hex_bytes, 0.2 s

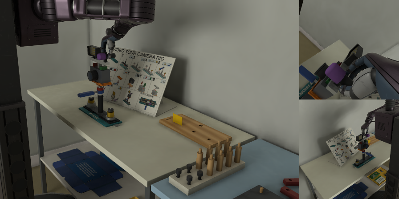R -179 330 1470, -6 100 4, -66 -8 75, 17, tips 13 25 104, 20 55 105, 5 54 105, -8 36 47, -18 35 43. Base. Camera 636, 1 34 94, 100 -3 0

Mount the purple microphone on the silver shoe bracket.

8077FD7FC800800800BE67F577A81B80385D80E80485D810800800800800800800800800800
